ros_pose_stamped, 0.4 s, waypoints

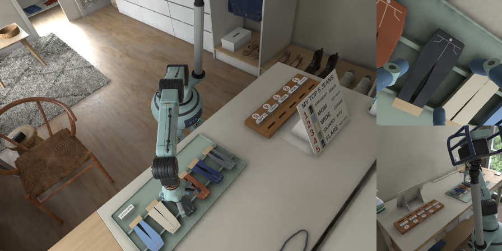R 469 -456 66, 1 0 -100, 8 -100 0, 84, tips 0 -50 146, 43 25 147, -43 25 146. Base. Camera 912 -621 1001, -57 37 -74, 67 73 -15
pose: {position: {x: 0.4686, y: -0.4563, z: 0.0658}, orientation: {x: 0.999, y: 0.041, z: 0.003, w: 0.000}}
gripper: {position: 0.0843}
thumb: {thumb_x: 0.0000, thumb_y: -0.0503, thumb_z: 0.1463}
index: {index_x: 0.0434, index_y: 0.0253, index_z: 0.1468}
middle: {middle_x: -0.0432, middle_y: 0.0250, middle_z: 0.1464}
base: {forward: 0.0000, left: 0.0000, turn_left: 0.000}

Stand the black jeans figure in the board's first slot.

pose: {position: {x: 0.4680, y: -0.4564, z: 0.0249}, orientation: {x: 0.999, y: 0.036, z: 0.003, w: 0.000}}
gripper: {position: 0.0844}
thumb: {thumb_x: 0.0000, thumb_y: -0.0505, thumb_z: 0.1461}
index: {index_x: 0.0437, index_y: 0.0254, index_z: 0.1468}
middle: {middle_x: -0.0435, middle_y: 0.0251, middle_z: 0.1464}
base: {forward: -0.0001, left: -0.0001, turn_left: 0.000}
